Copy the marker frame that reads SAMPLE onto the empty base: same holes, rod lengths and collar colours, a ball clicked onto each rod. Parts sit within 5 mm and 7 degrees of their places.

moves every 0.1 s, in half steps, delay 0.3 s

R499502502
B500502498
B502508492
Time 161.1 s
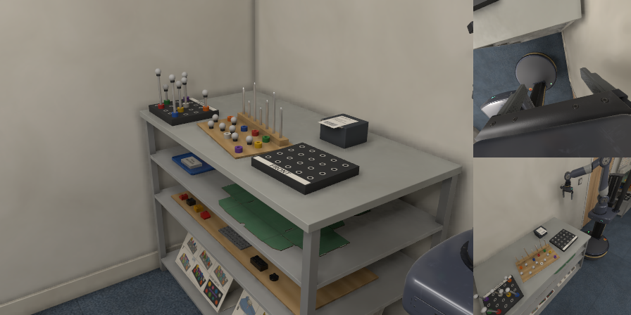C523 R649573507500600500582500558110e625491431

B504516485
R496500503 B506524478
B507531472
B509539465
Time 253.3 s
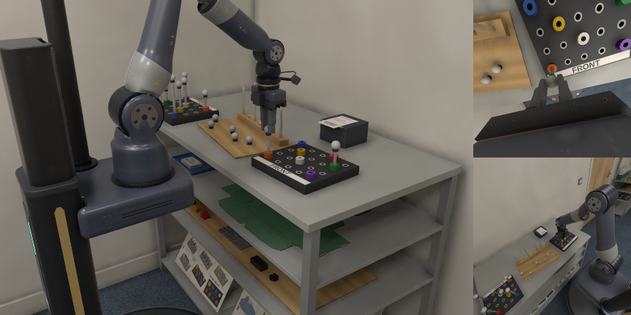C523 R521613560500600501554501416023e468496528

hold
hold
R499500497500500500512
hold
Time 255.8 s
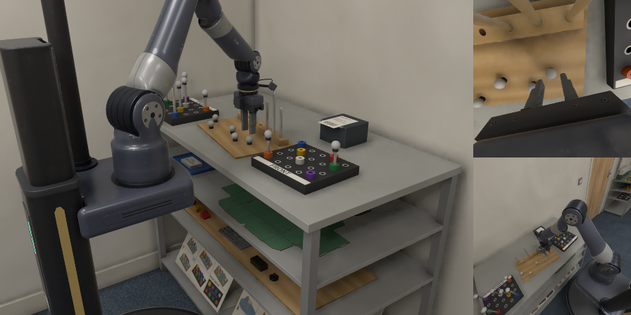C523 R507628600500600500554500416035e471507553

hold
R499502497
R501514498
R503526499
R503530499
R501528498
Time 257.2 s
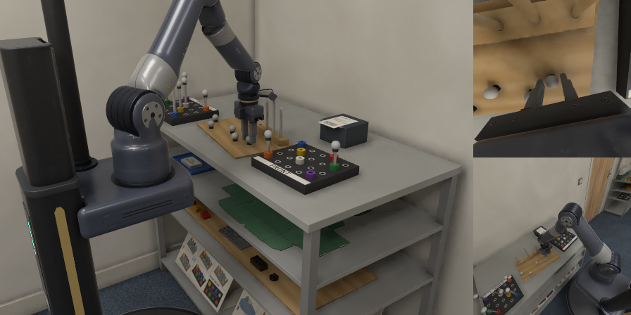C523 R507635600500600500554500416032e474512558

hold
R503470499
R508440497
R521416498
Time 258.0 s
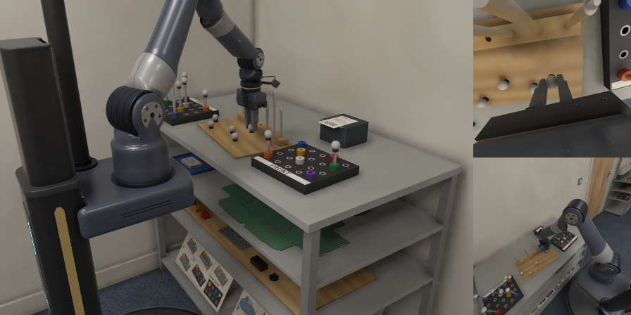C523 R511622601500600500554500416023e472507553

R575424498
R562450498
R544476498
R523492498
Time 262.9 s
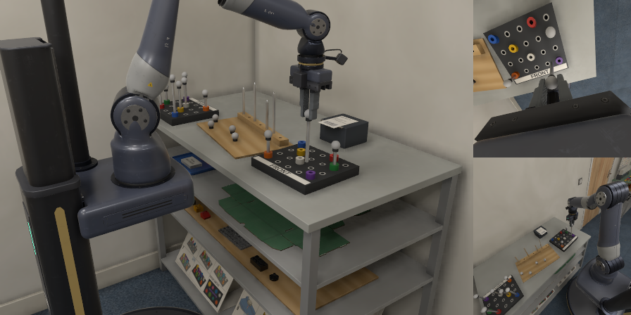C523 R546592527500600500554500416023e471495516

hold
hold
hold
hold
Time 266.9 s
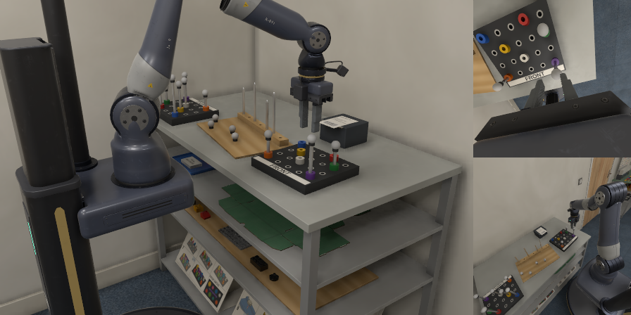C523 R545597527501600501554500416035e474496514

R450522598500500500500
R451526596
R451528596
R449530595
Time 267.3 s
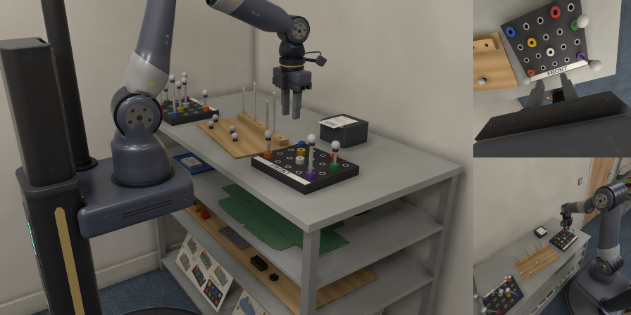C523 R534597547501600500554500416035e467494520

R448530597
R450528598
R451528596
R451528596
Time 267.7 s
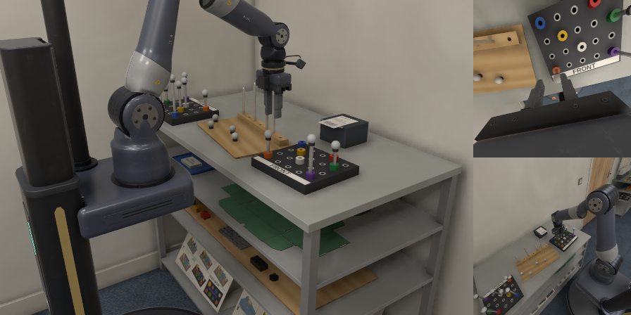C523 R524603569501600500554499416035e466495528

R450528598
R450528598
R451528596
R449530595
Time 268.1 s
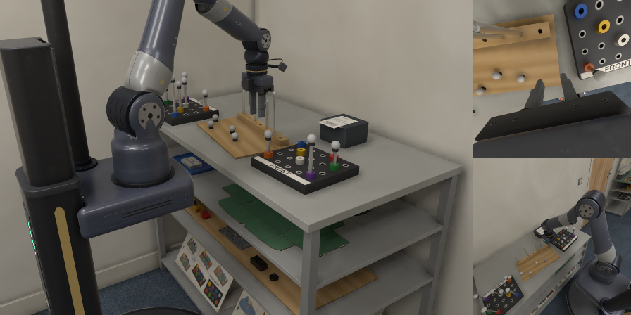C523 R513609590501600500554499416035e466499539

R450532593
R453538593
R456544585
R468550562
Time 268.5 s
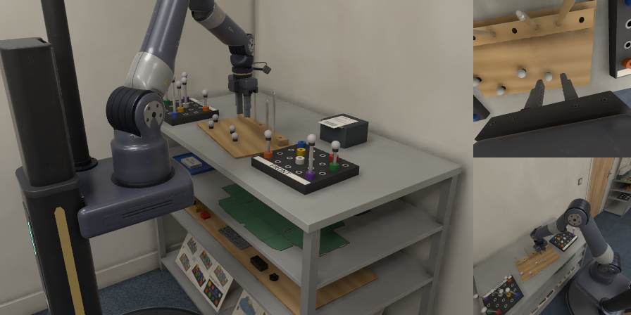C523 R502616611501600500554499416035e466505552

R482546536
R493526514
hold
R501498498500500500500
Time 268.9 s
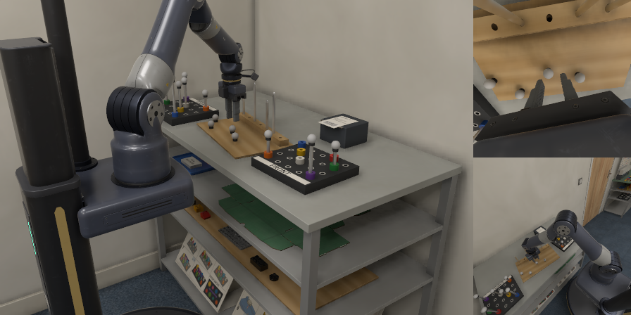C523 R493626627501600500554499416035e465514566

hold
hold
hold
hold
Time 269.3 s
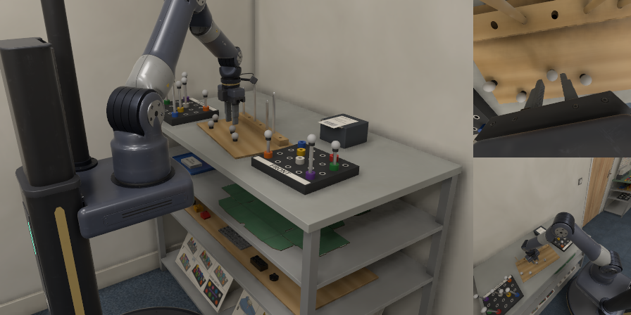C523 R493628629500600499554499416035e465516569

R500498496
R501496494
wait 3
R498514499
R498528499
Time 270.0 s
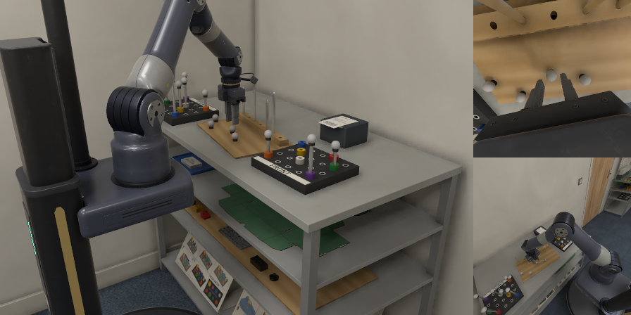C523 R493628628500600500554499416035e465516569

R499534497
R499528497
R499516497
hold
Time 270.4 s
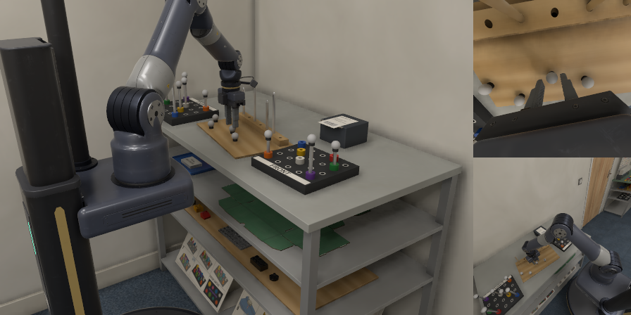C523 R493632628500600499554499416035e466518570

hold
R499498497502500501478
hold
R501498498500500500500
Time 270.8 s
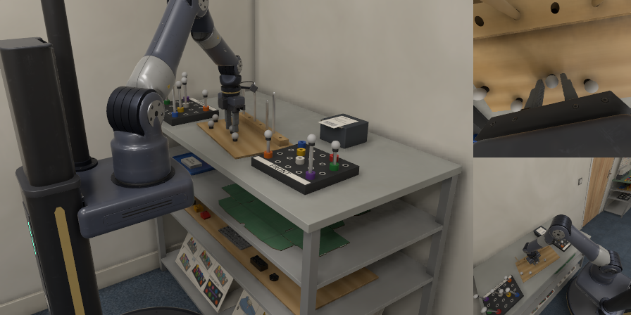C523 R493635628500600499554499416035e466520572

hold
hold
hold
R502476496
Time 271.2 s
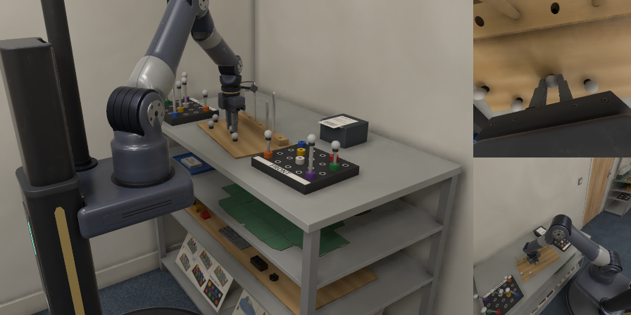C523 R493635628500600500554500416023e466520572

R505452496
R517430493
R533416492
R549414492
R560418488
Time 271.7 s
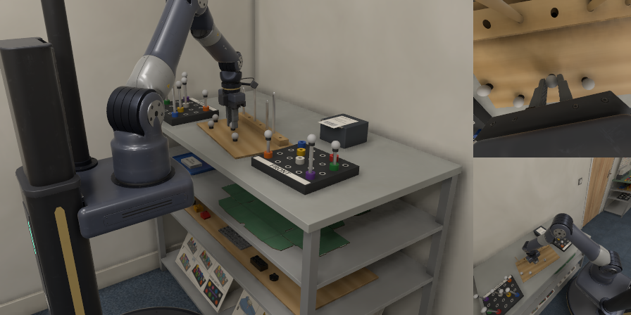C523 R493631628500600500554500416023e466517569

R565428486
R570430486
R573434486
R573440486
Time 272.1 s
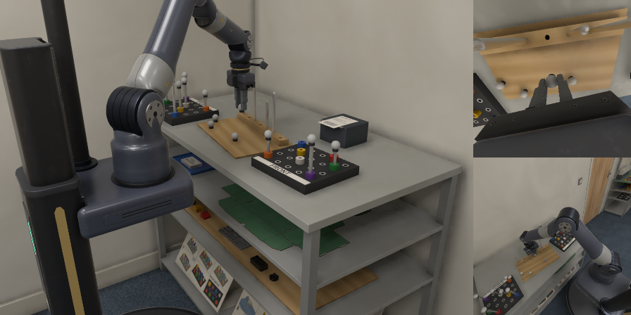C523 R503613627500600500554500416023e467512563

R556464488
R539488491
R519498494
hold
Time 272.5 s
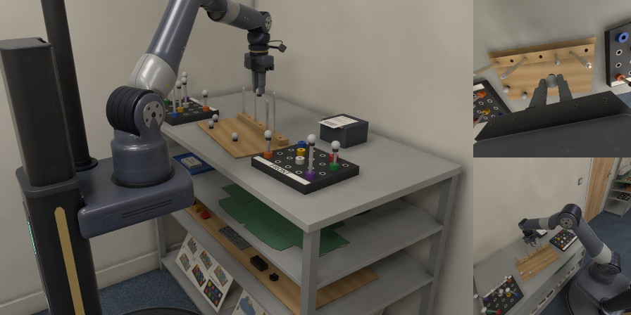C523 R518599624500600500554500416023e472512559

hold
hold
hold
hold
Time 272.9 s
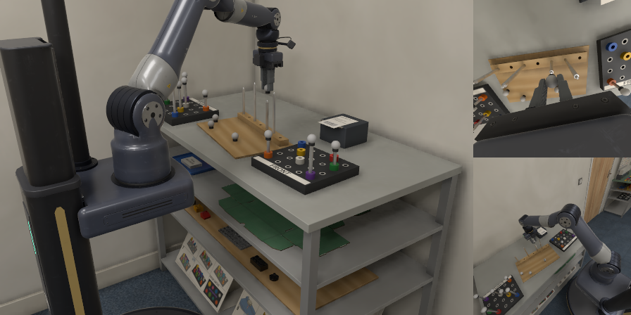C523 R524597623500600500554500416023e475513559

R496498498
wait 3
R499514497
R499528497
R499528497
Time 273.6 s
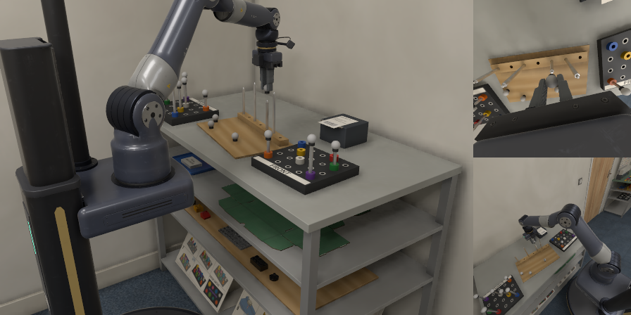C523 R523597623500600500554500416023e475513559

R499518497
R499516497
R501518498
R499524497
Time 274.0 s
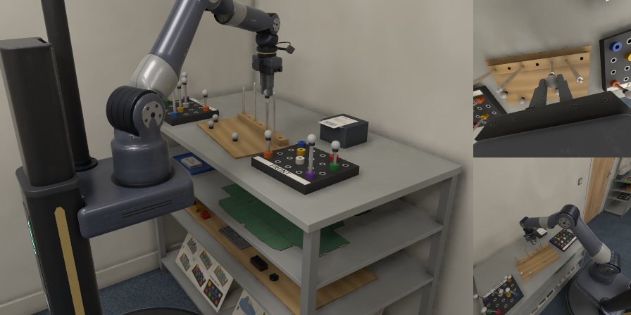C523 R523602623500600500554500416023e476514560

R499526497
R497528496
R498522495
R498502495
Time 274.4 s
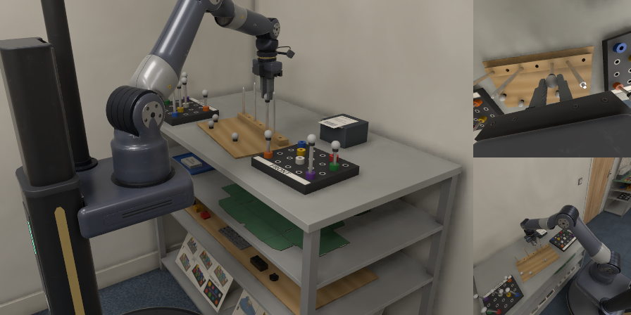C523 R524605624501600500554500416023e476515561

R498478495
R499456497
R499444497
R499464497
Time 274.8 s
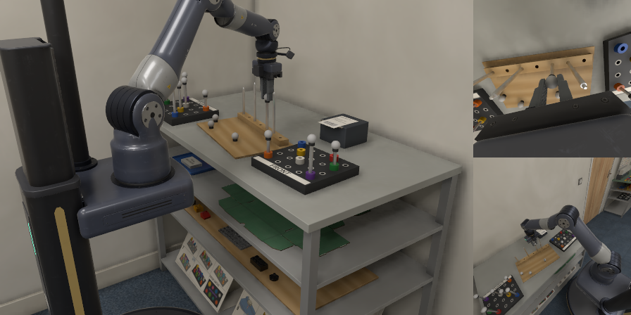C523 R524606623501600501554500416023e476515561

R499486497
hold
R499498497
R498496495
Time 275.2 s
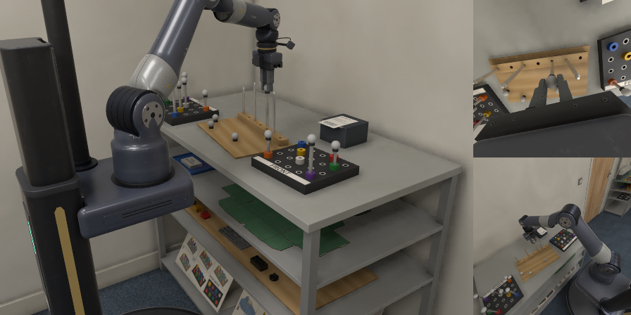C523 R524597623500600500554500416023e475513559

R493484483
R488472462
R485474432
R490486405
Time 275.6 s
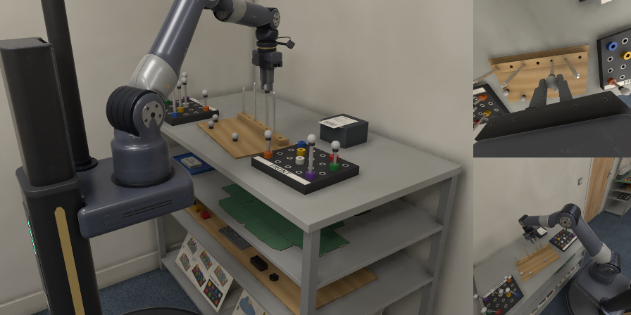C523 R523597623500600500554500416023e475513559

R506492393
R520494391
R531494395
R538496396
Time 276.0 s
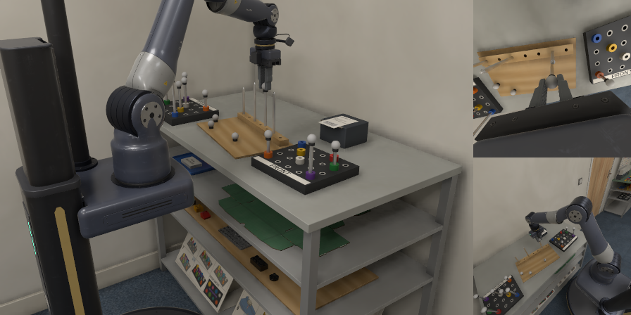C523 R521593607500600500554500416023e470505549

R540496397
R540494397
R541494398
R541496398
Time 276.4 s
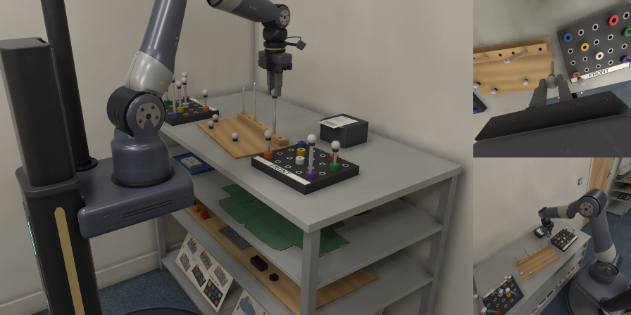C523 R529592585500600500554500416023e469499537

R540498399
R539500403
R530510423
R519518449
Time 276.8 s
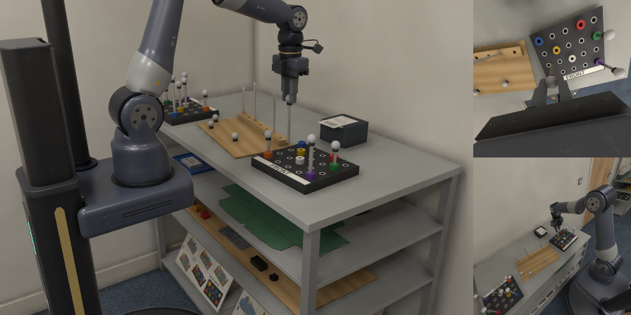C523 R538591563500600500554500416023e470497528

R510514476
hold
hold
hold
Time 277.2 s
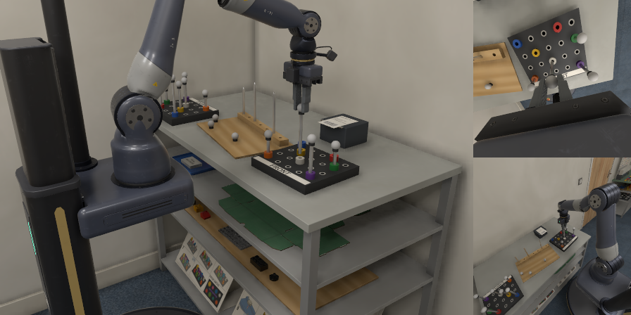C523 R544594548500600500554500416023e472497522

R498498499
hold
R498502499
R496508498502500501500
R496514498
R498516499503500499500
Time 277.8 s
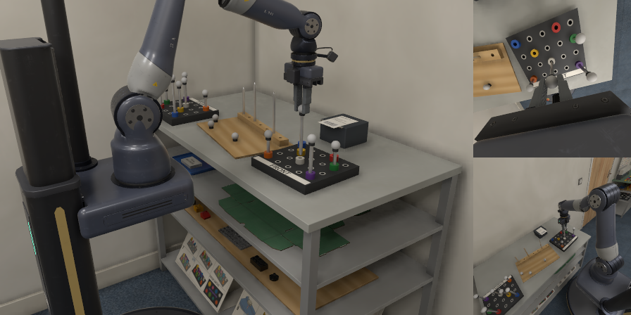C523 R544594548500600500554500416023e473497522

R500516500
R501518498
R501520498
R498522499
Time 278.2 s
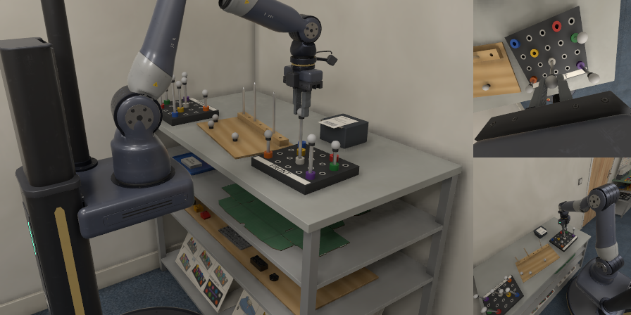C523 R543597548500600501554501416023e474497522

R498522499
R498522499
R498522499
R498518499
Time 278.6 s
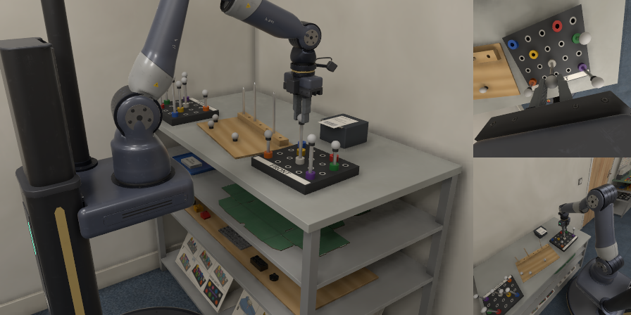C523 R544601548500600501554501416023e476498523

R498512499
hold
hold
hold
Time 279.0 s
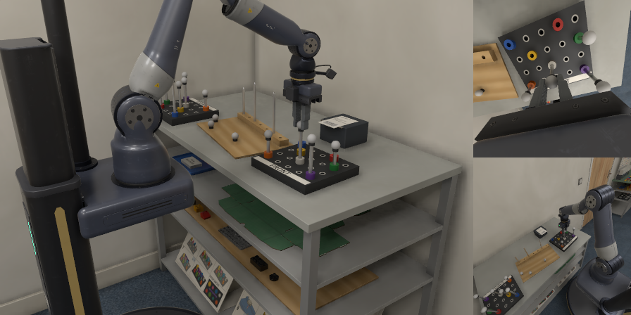C523 R543606548500600501554501416023e478499524

hold
hold
R500500500
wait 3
R498500499500500500512
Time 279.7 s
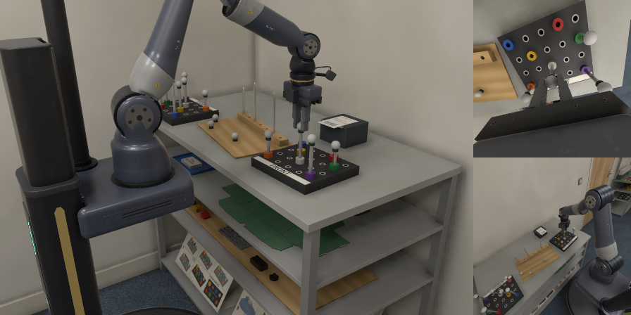C523 R544607548500600501554501416023e478500524

hold
hold
hold
hold
hold
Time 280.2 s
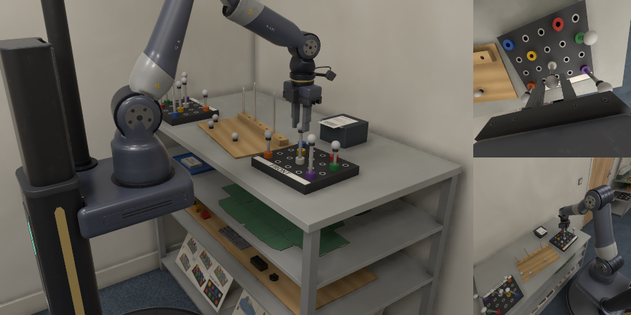C523 R543607548500600501554501416035e478500524

R500478500
R498454504
R485440521501500498500
R472440546502500496500
R458462568503500495500
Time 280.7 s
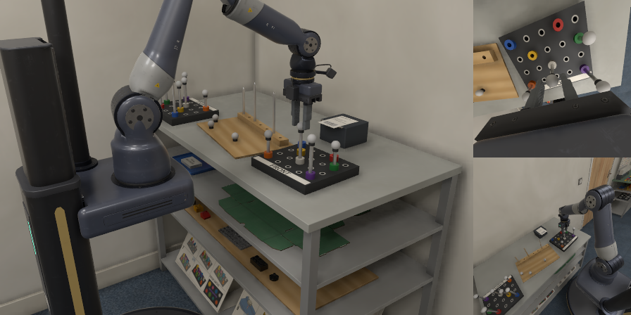C523 R544604548500600501554501416035e477499524

R450488584505500496500
R447508590505500496500
R447516590505500496500
R445520589505500494500
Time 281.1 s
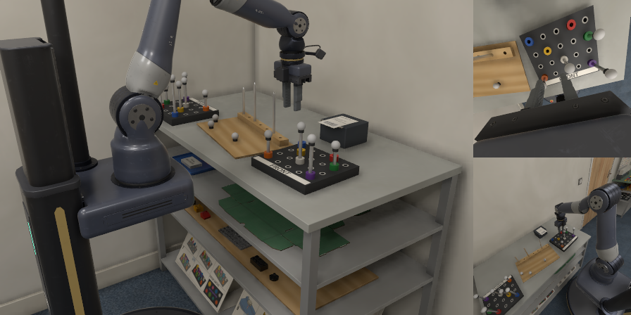C523 R537594560503600502554500416035e469496524

R446522587505500494500
R446524587504500493500
R448522588503500495500
R448522588505500496500
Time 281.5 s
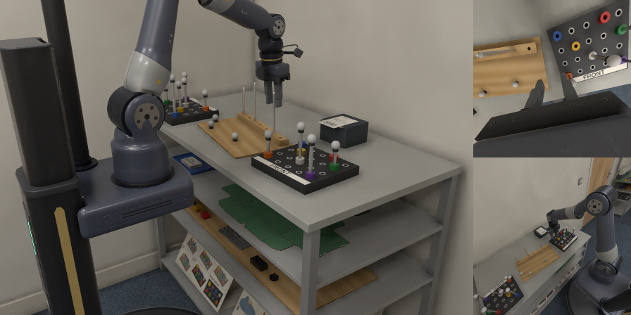C523 R525598580508600505554500416035e465495530

R448522588505500494500
R449524586505500494500
R448522588505500494500
R448522588505500496500
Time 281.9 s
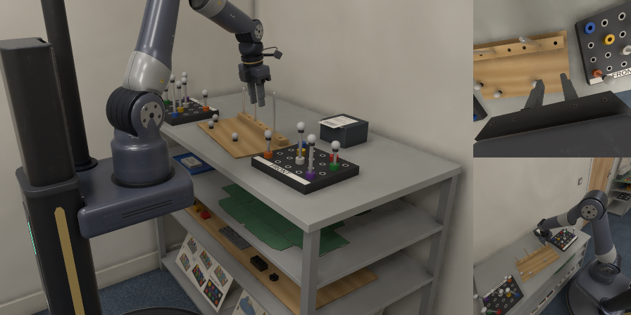C523 R514603599512599507554500416035e463497539

R449522586505500496500
R449522586505498494500
R449522586505498494500
R447522585505500496500
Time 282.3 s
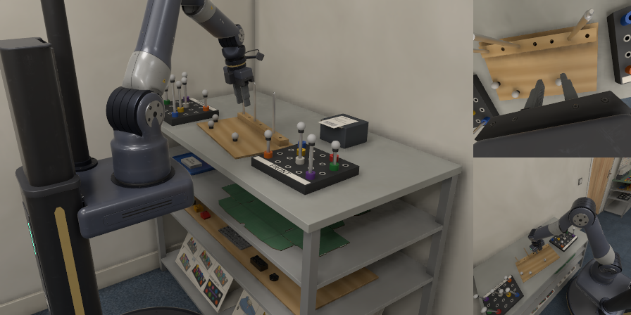C523 R502608619516598510554500416035e460501550

R449522586505500496500
R449524586505500494500
R450528584505500494500
R452534581505500494500
